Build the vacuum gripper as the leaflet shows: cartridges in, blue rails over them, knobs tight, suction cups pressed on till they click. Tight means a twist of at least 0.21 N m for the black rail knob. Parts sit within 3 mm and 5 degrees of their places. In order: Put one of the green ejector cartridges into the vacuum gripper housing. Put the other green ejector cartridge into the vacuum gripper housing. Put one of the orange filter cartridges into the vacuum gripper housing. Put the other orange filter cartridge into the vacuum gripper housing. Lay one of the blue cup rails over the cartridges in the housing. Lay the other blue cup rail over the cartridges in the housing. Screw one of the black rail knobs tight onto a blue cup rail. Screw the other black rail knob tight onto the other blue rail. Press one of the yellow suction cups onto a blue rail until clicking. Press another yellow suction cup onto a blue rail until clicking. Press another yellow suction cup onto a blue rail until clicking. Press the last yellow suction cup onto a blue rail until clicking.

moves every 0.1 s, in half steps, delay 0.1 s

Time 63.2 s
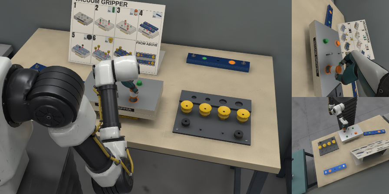C544 R489701474536591520450500587013t515527624i515564625m506545562r490543556l478542551e479695377

hold
hold
hold
R497502500
R497506500
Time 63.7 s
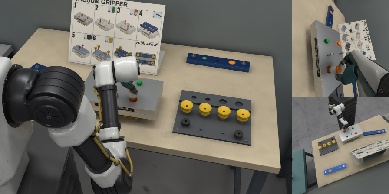C544 R489701473535591520450500587013t515527624i515564625m506545562r490543556l478542551e479695376

R499510498502500499500
R499510498
R498512497
R497510500
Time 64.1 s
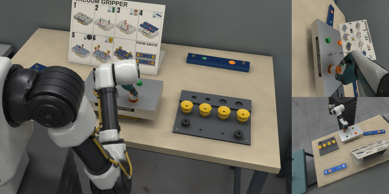C544 R490704473536591521450500587013t515527624i515564625m506545562r490543556l478542551e478695375

R496510501
R496510501
R497510500
R500510500
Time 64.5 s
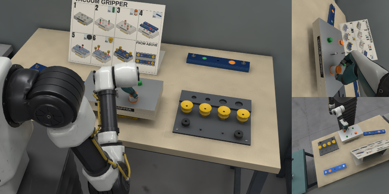C544 R489706473536591521450500587013t515527624i515564625m506545562r490543556l478542551e477696374

R500510500
R497510500
R497510500
R497510500
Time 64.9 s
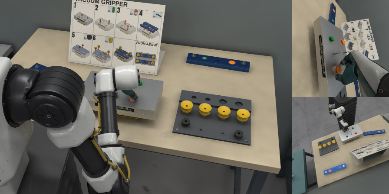C544 R489709473536591521450500587013t515527624i515564625m506545562r490543556l478542551e477696372

R498510501
R497510500
R497510500
R497506500
